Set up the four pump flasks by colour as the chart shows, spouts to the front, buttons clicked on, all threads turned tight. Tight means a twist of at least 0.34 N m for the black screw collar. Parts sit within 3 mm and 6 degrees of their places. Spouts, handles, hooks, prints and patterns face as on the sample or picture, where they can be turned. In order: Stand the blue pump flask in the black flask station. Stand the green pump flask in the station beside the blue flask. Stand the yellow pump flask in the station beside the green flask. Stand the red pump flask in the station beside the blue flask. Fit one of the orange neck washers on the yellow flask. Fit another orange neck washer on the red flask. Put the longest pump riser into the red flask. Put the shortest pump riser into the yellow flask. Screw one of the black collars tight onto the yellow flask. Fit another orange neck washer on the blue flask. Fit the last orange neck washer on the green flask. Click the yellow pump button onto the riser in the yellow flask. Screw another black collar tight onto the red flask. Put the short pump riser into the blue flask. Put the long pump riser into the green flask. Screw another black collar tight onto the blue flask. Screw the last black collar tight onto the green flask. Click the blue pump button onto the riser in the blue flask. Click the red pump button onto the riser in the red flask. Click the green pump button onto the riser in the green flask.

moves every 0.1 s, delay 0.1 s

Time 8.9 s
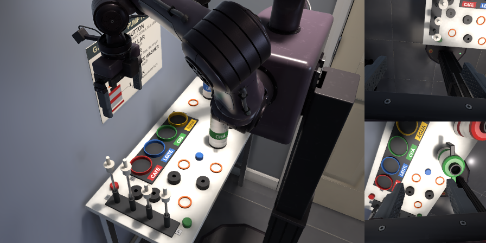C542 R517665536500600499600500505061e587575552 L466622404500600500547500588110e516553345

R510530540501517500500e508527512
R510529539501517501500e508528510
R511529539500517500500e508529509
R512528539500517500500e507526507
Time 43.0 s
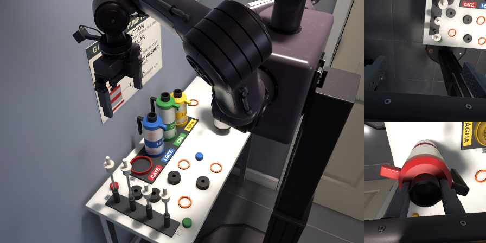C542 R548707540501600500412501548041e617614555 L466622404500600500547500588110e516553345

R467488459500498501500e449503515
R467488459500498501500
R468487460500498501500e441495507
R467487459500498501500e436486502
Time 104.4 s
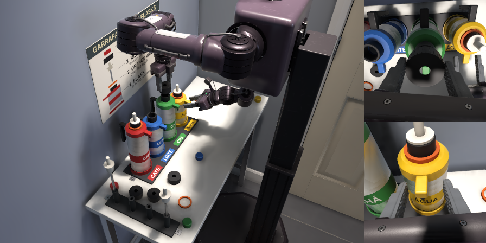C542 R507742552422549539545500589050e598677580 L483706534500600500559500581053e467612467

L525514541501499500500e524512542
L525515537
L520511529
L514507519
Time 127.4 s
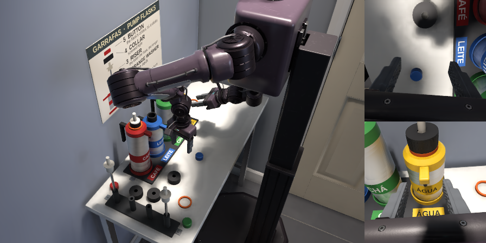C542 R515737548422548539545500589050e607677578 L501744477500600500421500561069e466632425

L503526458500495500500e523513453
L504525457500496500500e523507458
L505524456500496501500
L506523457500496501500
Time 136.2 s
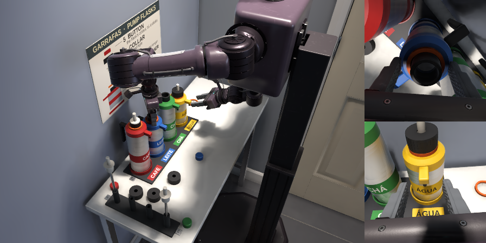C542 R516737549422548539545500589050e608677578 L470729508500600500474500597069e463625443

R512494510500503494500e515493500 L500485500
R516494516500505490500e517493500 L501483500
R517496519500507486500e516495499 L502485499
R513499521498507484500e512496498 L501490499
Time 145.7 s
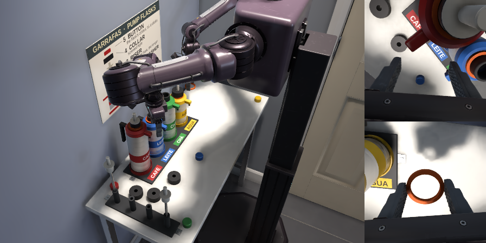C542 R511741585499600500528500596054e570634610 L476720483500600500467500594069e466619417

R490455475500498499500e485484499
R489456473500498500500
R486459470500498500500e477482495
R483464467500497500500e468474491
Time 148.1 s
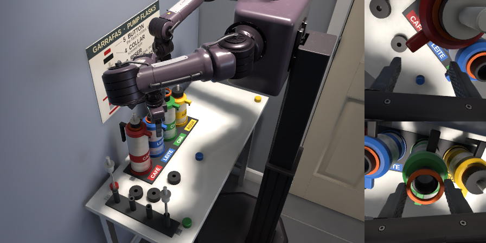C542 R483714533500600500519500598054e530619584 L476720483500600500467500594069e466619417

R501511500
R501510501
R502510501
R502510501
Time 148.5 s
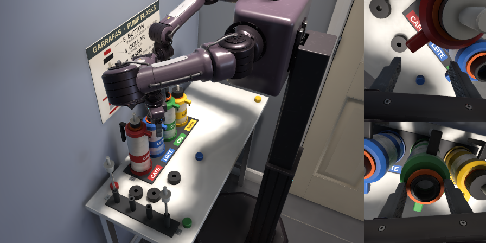C542 R483719533500600500519500598054e530622584 L476720483500600500467500594069e466619417

R502508501
R502504500
hold
hold
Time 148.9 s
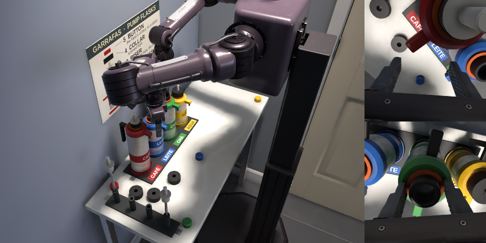C542 R483722533500600500519500598054e530624583 L476720483500600500467500594069e466619417

R502501501500500500515
Re498498498
hold
hold
hold
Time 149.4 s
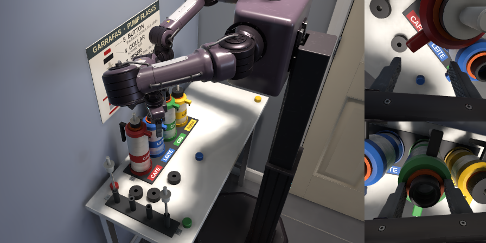C542 R483722533500600500519500598054e529623583 L476720482500600500467500594069e466619417

R501499500
hold
hold
R501491500 L506500502500498500500
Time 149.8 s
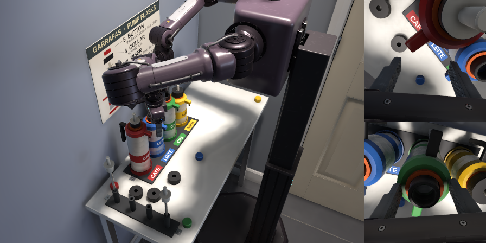C542 R483722534500600500519500598069e529624583 L476720483500600500467500594069e466619417

R502481501 L512502506500496500500
R504474506 L519504511500493500500
R509474513 L523505514500491500500
R518482523 L520504512500492501500
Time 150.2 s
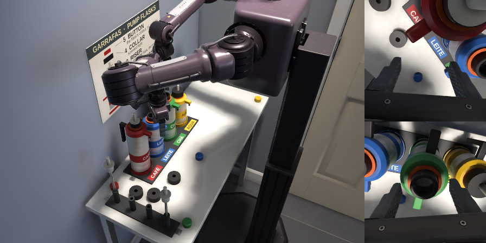C542 R483715534500600500519500598069e530620585 L480721485500600500461500592069e466621420

R527492531e524493527 L515502508500495501500
R533503533500501500500e528496528 L509501504500497500500
R536511531500502500500
R535516530500503500500
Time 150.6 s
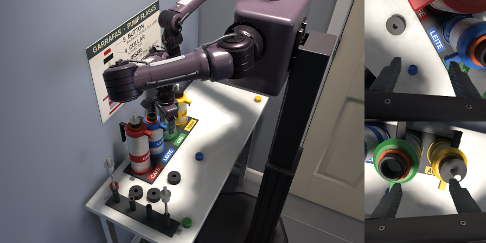C542 R493712546500600500520500598069e541617596 L486723489500600500453500588069e465624425

R533519530500503500500
R533522530500503499500
R532522530500503500500e532505515
R531523529500502500500
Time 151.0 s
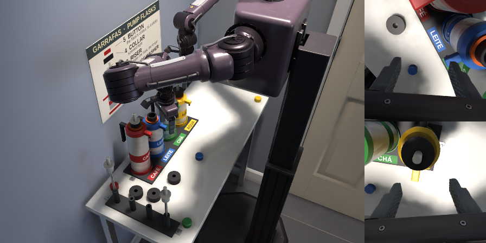C542 R506719558500600500523500597069e556620607 L486723489500600500453500588069e465624425

R529522526500502500500
R524517520500502500500
R515511513501502500500
R508505506 L500499499
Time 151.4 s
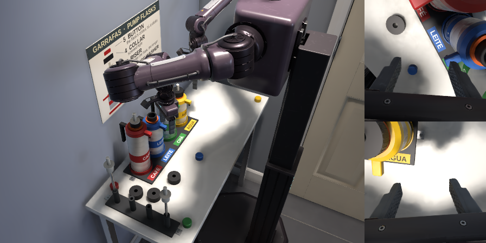C542 R520729571500600499527501596069e570622612 L487723489500600500453500588069e465624425

R502501501
hold
hold
hold
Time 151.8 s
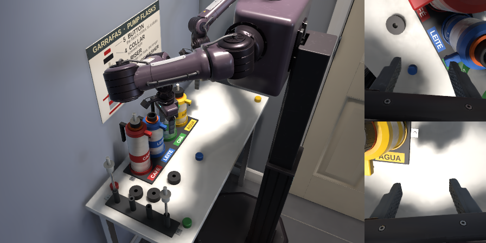C542 R522731573500600500528500596069e572623612 L486723489500600500453500588069e465624425

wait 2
L501500498
hold
L501500499
hold
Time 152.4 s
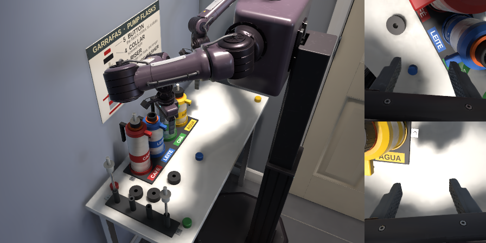C542 R522731573500600500528500596069e571623612 L486723489500600500453500588069e465624425

hold
B498503500
B494511500
B487524499
B480535499
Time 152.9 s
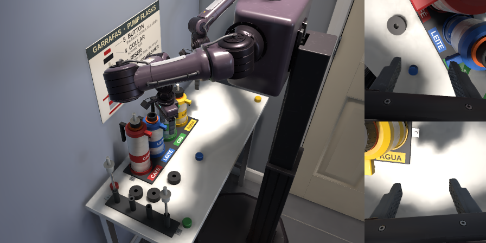C542 R522731572500600500528500596069e572623610 L486723488500600500453500588069e465624423

B475544500
B472550500
B471552499
B472550499
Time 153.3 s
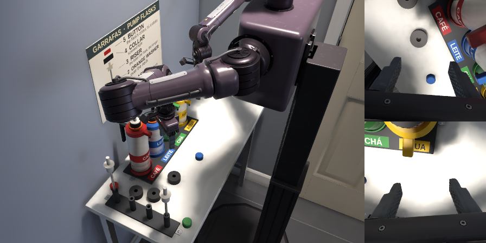C542 R523731550500600500528500596069e572623589 L487723465500600500453500588069e465623401

B475546500
B479539500
B484529500
B490516499
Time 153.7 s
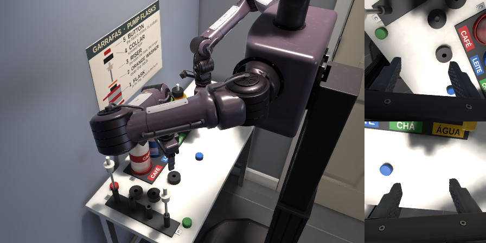C542 R523731528500600501528499596069e573623565 L487723444500600500453500588069e465624378

B496505500
hold
hold
hold
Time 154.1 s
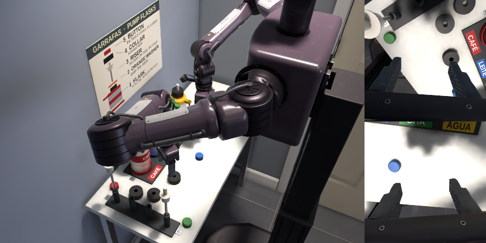C542 R523731521500600500528500596069e573623560 L488723437500600500453500588069e466624374

hold
hold
hold
hold
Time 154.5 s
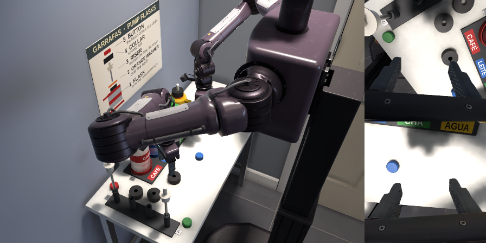C542 R523731522500600500529500596069e573623561 L488723438500600500453500588069e466624374

hold
R507503507500500500481
R514506513
R523509521
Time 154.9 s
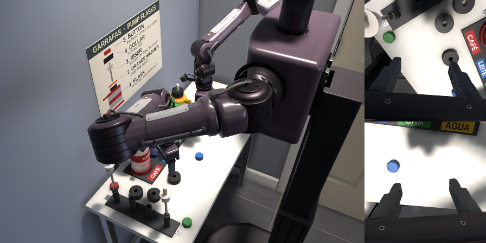C542 R524731523500600500529500596069e574623561 L487723437500600500453500588069e466624374

R531512528
R534514532
R534515533
R534515533e531496500
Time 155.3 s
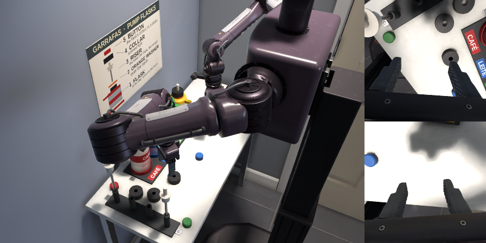C542 R536737534500600500528500596050e589623563 L488723437500600500453500588069e466624373

R535515533
R534514532
R535514531499500500500
R536514532
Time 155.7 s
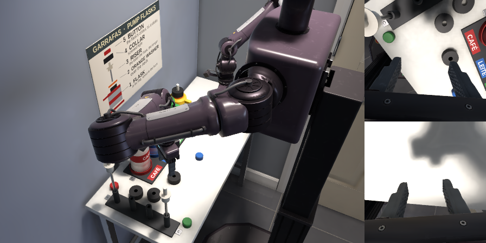C542 R551744550500600500528500596050e603622562 L488723438500600500453500588069e466624374

R536514532
R535514532
R534514532
R534514532
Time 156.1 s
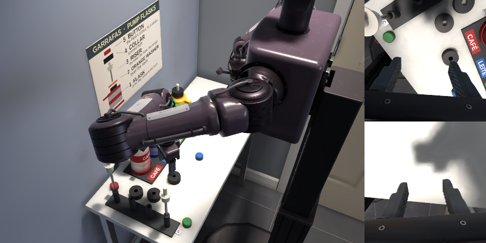C542 R567750564500600499528501596050e612621560 L488723438500600500453500588069e466624374

R535514532
R535514532
R535514532
R535514532
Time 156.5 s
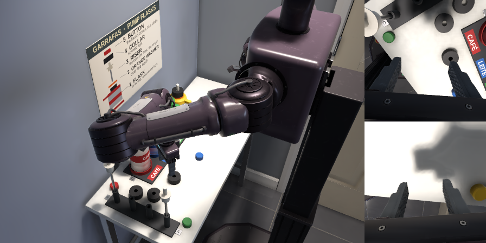C542 R582757579500600499528501596050e614622559 L488723438500600500453500588069e466624374

R534513531e496514499
R534513531e493517499
R533513529501501500500
R525509523
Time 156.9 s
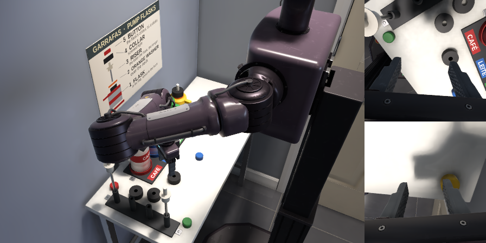C542 R597764594500600499528501596050e612628559 L488723438500600500453500588069e466624373

R517506515
R508502507
R503500501
hold
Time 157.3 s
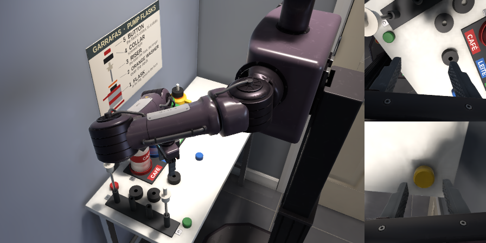C542 R605767602500600499529501596050e609633559 L488723438500600500453500588069e466624373

hold
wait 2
R500498498
R499498498
hold
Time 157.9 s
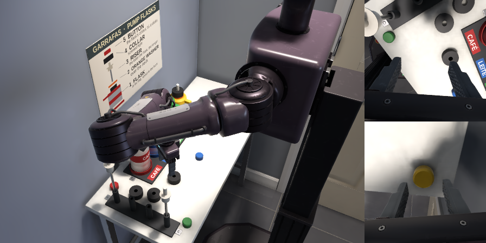C542 R605767602500600500529500596050e609633559 L488723438500600500453500588069e466624373

hold
hold
R500506498
R500513497
R500517498
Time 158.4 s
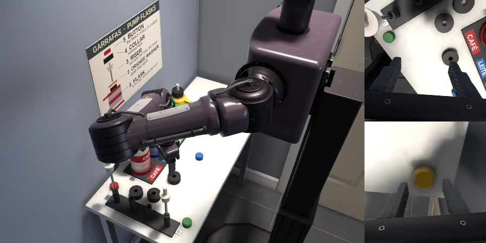C542 R605768602500600500529500596050e609634559 L488723438500600500453500588069e466624373

R500518499
R500516498
R500511498
R500504498
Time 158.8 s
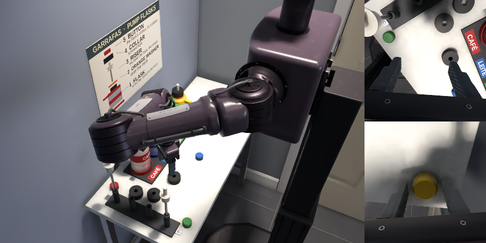C542 R605776601500600499529500596050e605643556 L488723438500600500453500588069e466624373

hold
hold
R501499499500499500460
R501499499500499500460
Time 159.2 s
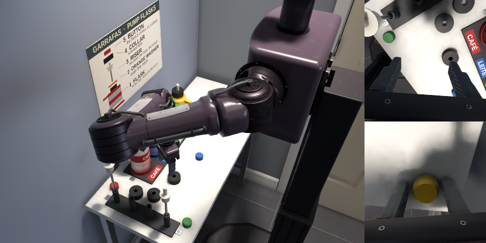C542 R604778601500600500529500596050e604644556 L488723438500600500453500588069e466624373

R500499498500500500460
hold
hold
R501499499501500500463
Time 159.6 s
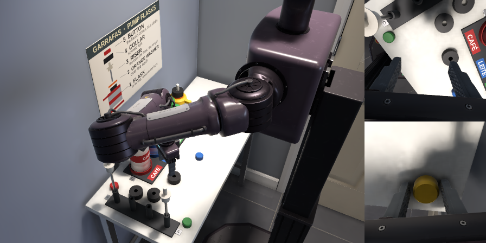C542 R604778601500600499529501596037e604645556 L488723438500600500453500588069e466624373

R501497499
R500489499
R499481499
R493476496
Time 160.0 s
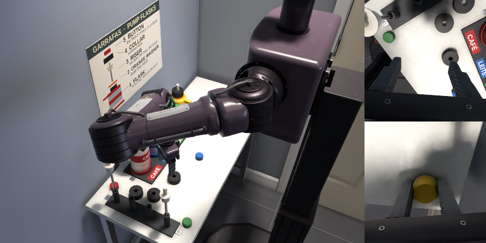C542 R605776601500600500529500596034e605642557 L488723438500600500453500588069e466624373

R486475492
R474474488
R464473485
R459473483499501500500
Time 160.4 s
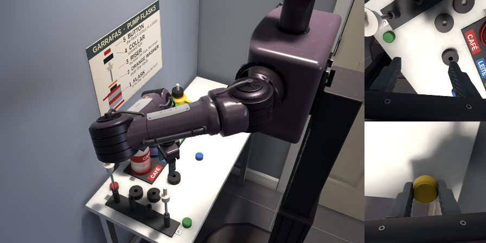C542 R598766598500600501529500596034e610631559 L488723438500600500453500588069e466624373

R459473483
R459474483
R459474482e497491502
R459474482e493492503
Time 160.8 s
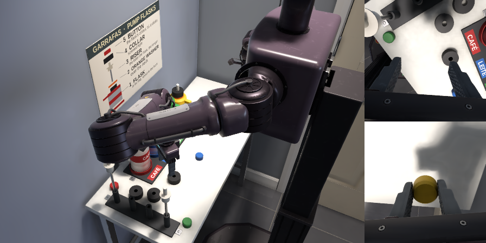C542 R582755592500600500530500596034e613624560 L488723438500600500453500588069e466624373

R459474483
R459474482
R458474482500501500500
R459474482
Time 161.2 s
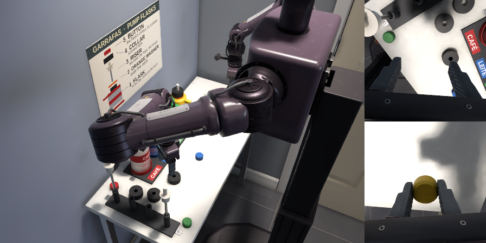C542 R561743584500600500530500596034e611621561 L488723438500600500453500588069e466624373

R460474482
R459474481
R459474482500501500500
R459474482
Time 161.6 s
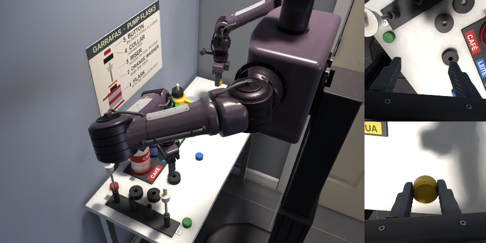C542 R543732576500600500530500595034e604621562 L488723438500600500453500588069e466624374

R458474482e466497503
R459475482e464494502
R459475483
R459474483
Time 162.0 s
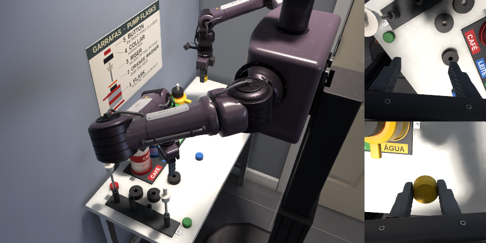C542 R524721569500600500531500595034e591619563 L488723438500600500453500588069e466624374

R459473483
R460474483500501500500e459489494
R461476483e459482492
R470481487e467482491
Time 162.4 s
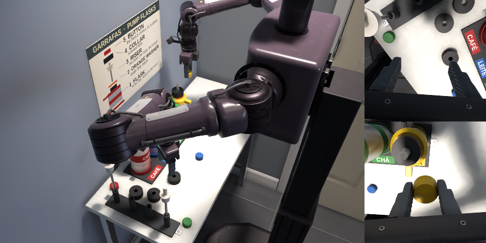C542 R506709562500600500532500595034e576616562 L488723438500600500453500588069e466624373

R480486491e476485492 L501500498
R491492495
R499497498
hold
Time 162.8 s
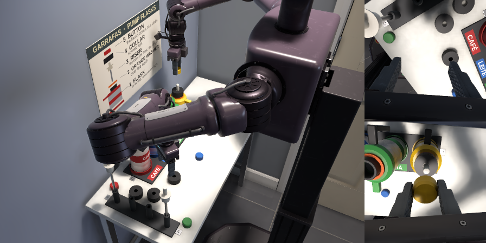C542 R496703558500600500532500595034e566609559 L487723437500600500453500588069e466623373

hold
hold
hold
R500507499
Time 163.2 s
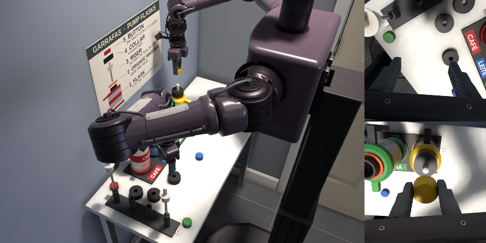C542 R496703558500600500532500595034e566609559 L488723437500600500453500588069e466623373

R501515500
R502525500
R501531500
R501529499
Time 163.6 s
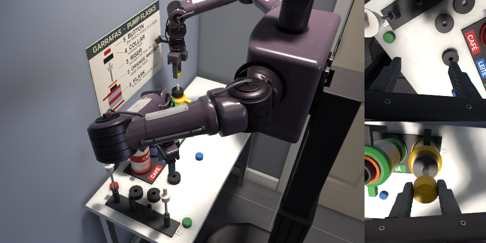C542 R496710558500600500532500595034e565612558 L488723437500600500453500588069e466623373

R501521499
R501512499
R501507499
R501503499
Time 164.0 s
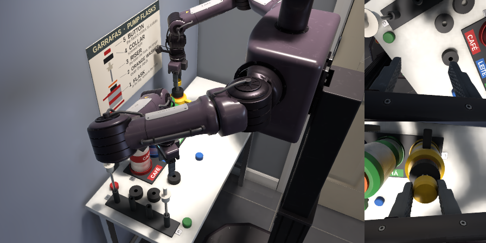C542 R496720559500600500532500595034e563617558 L488723437500600500453500588069e466623373

hold
hold
R501503499
R501507499
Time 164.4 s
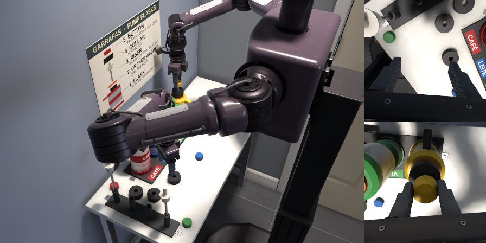C542 R496721559500600500532500595034e563618557 L488723437500600500453500588069e466623373

R501509499
R501510499
R501515499
R501518499
